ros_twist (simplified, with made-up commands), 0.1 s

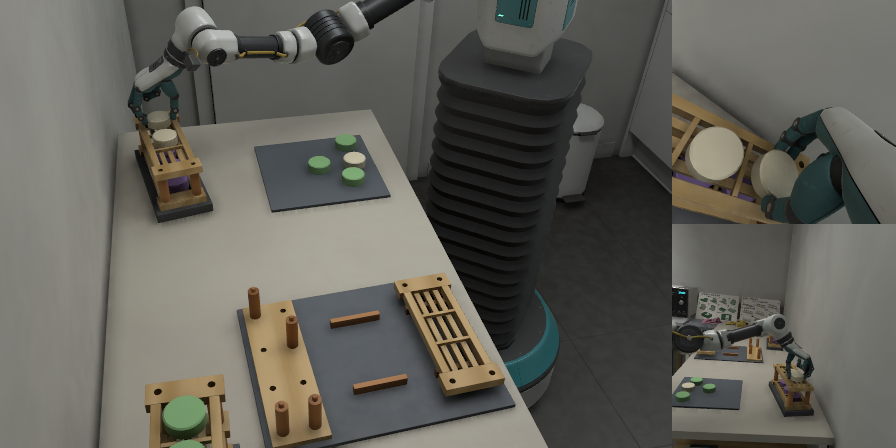R 552 -649 142, -2 -5 -100, 65 -76 2, 45, tips 14 15 124, 24 75 126, 6 75 125, -10 43 56, -22 42 51. Base. Camera 1593 347 912, -70 -37 -61, -47 88 1

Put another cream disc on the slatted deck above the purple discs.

twist: {linear: {x: -0.007, y: -0.005, z: -0.041}, angular: {x: 0.00, y: 0.00, z: 0.00}}
gripper: {position: 0.030}
thumb: {thumb_x: 0.000, thumb_y: 0.000, thumb_z: 0.000}
index: {index_x: 0.000, index_y: 0.000, index_z: 0.000}
middle: {middle_x: 0.000, middle_y: 0.000, middle_z: 0.000}
ring: {ring_x: 0.000, ring_y: 0.000, ring_z: 0.000}
little: {little_x: 0.000, little_y: 0.000, little_z: 0.000}
cmd_vel: {linear: {x: 0.000, y: 0.000}, angular: {z: 0.00}}
